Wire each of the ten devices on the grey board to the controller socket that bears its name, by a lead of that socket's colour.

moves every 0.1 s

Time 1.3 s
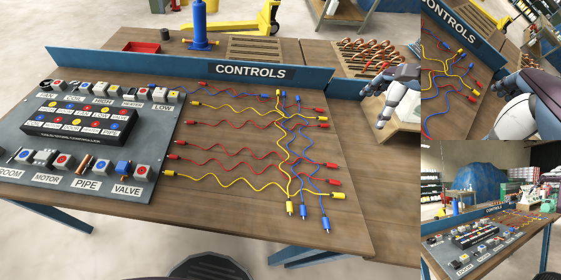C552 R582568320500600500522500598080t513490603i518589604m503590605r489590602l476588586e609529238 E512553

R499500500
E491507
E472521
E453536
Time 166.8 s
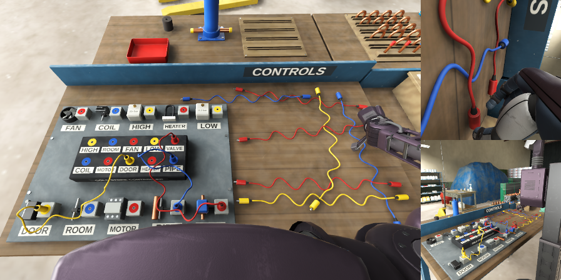C562 R643645340576563515481500598016t512519605i513559605m506536562r492534556l482533550e604571262 E500562

R502513500
R501507500
hold
R499499500
Rt501506500i500495500
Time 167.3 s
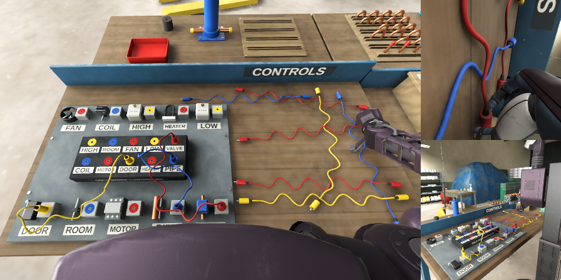C562 R643648341576563515481500598016t512519605i513559605m506536562r492534556l482533550e603574263 E500562

hold
Rt500505500i500495500
Rt500504500i500495500
Rt499504500i500495500
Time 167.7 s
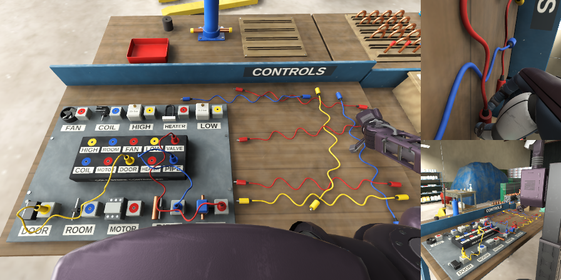C562 R643648341576563515481500598007t513525605i513554605m506536562r492534556l482533550e603574263 E500562

Rt500504500i500495500
Rt500501500i500498500
Rt501505498i501494498r500500499l500500499
Rt501510496i502490496m500500498r500500497l500500498
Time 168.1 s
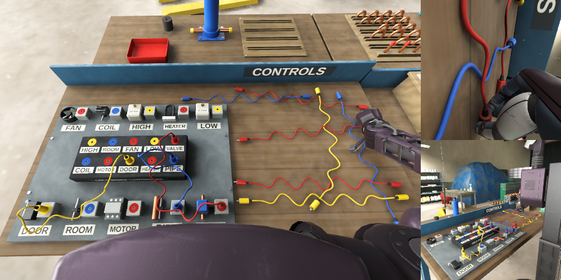C562 R643648341576563515481500598005t512526605i513551606m506536562r492534556l482533550e603574263 E500562

Rt501513496i502488496m500500497
R499497500l500500498
R498490499m500500497r500500498l501500498
R497482499m500500497r500500498
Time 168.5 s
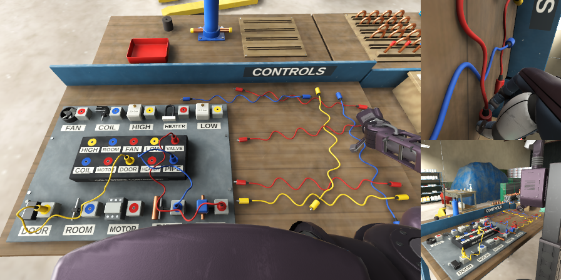C562 R643647341576563515481500598004t513527604i513551605m506536559r492534553l482533548e603573263 E500562

R494475499r500500498l501500498
R489472499e510478493
R487475498m500500497r500500498l500500498
R489482498
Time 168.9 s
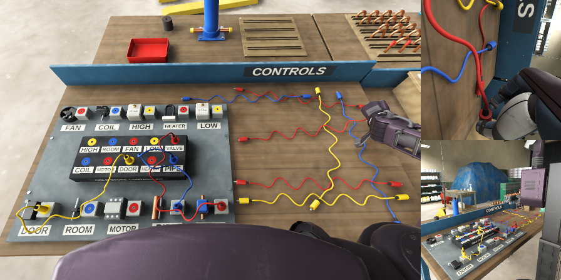C562 R640636340576563515481500598004t512527604i513551605m506537556r492534551l483533546e607565260 E500562

R494490499
R497496499m500501498r499501498l500500498
hold
hold
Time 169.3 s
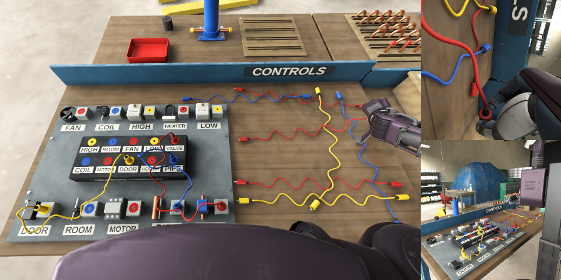C562 R638634340576563515481500598004t512527604i513551605m506537553r492534548l482533544e608563258 E500562

R495492500
R490483499
R483473498499500502500t502511497r500501499l500501500
R475467497498499504500
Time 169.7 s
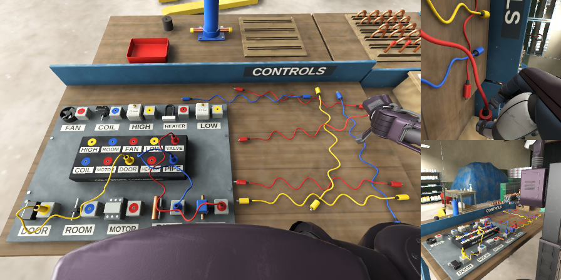C562 R635628340576564514481501598004t513527604i513551605m506538553r491535548l482534543e609560256 E500562

R462464496497498506500
R451466494496497508500
R442473494495497510500
R436482494495497511500
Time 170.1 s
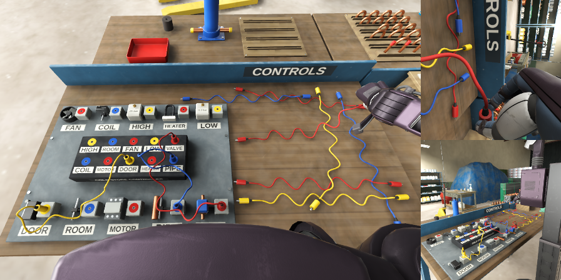C562 R616615338568572514477503597004t513527604i513551605m506538553r491535547l482534543e611554252 E500562

R432491493494497512500
R430496493493496513500
R429499493492495514500e495502519
R430500494492495515500e493502523
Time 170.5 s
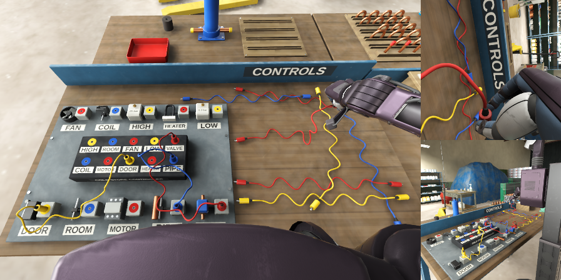C562 R588613335553584510471507595004t513527604i513551605m506538553r491535547l482534543e610555257 E500562

R429499493492496516500e490503527
R430499493492496517500e488504528
R430499493492495517500
R431499494492495517500
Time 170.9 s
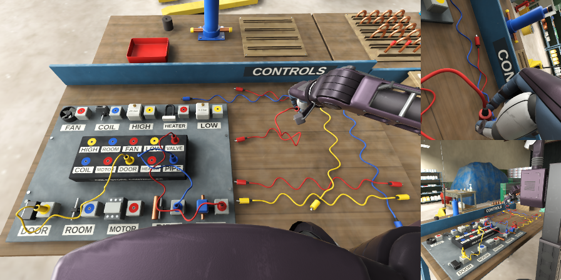C562 R558612333531595503463510592004t513527604i513551605m506538553r491535547l482534543e605556269 E500562

R431500493491495518500
R430499493491495518500
R430500493491495518500e477510530
R430500494492495517500e474510530
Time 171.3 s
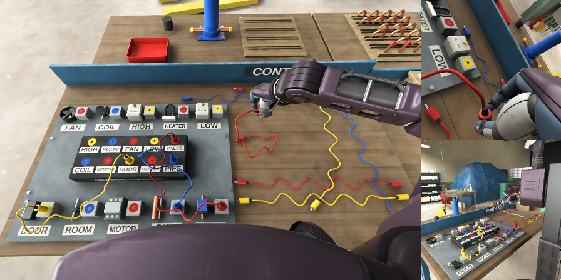C562 R529613330507599492453510588004t513527604i513551605m506538553r491535547l482534543e596560282 E500562

R432500494492495517500
R431500493492495517500
R431500493493495517500
R431500493493495516500
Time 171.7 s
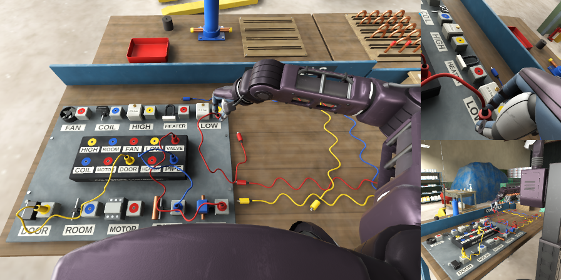C562 R500613327485597481445508583004t513527604i513551605m506538553r491535547l482534543e583567293 E500562

R430500493493495515500e459519521
R432501493493496514500e457517519
R433502493494497514500e455518515
R434504493495497513500e453519511
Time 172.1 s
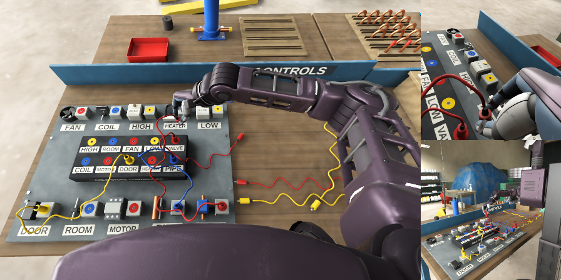C562 R471613324467589469439504579004t513527604i513551605m506538553r491535547l482534543e565574301 E500562

R436508494495497511500
R440514494496497510500
R447521495497498508500
R455526495498499507500
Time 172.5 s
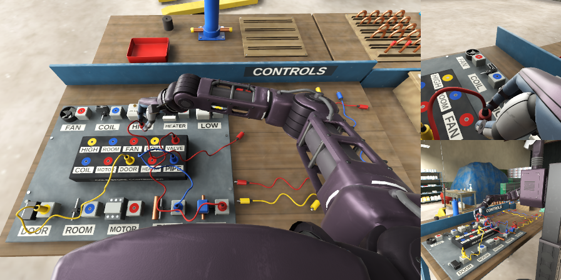C562 R446618322456581462435501576004t513527604i513551605m506538553r491535547l482534543e546583303 E500562

R468525497499499504500
R479522498500500502500
R488516499
R493510499
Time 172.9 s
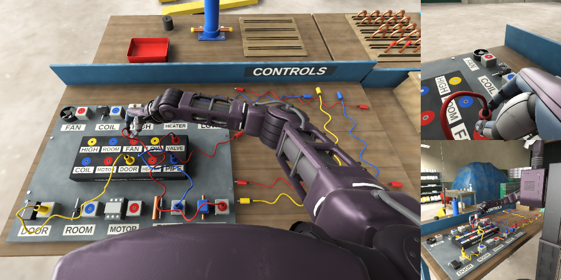C562 R435626321453579460434499575004t513527604i513551605m506538553r491535547l482534543e536588301 E500562

R497505500
hold
R500500499
R500500499
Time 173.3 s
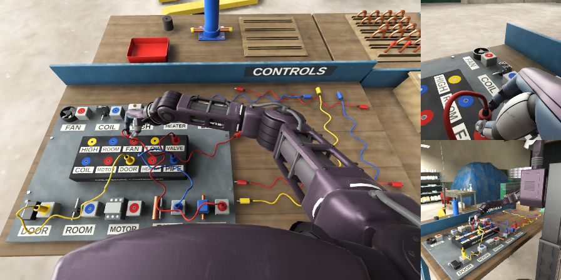C562 R435628321453579460434499576004t513527604i513551605m506538553r491535547l482534543e535589300 E500562

hold
hold
R500500499
R500501499
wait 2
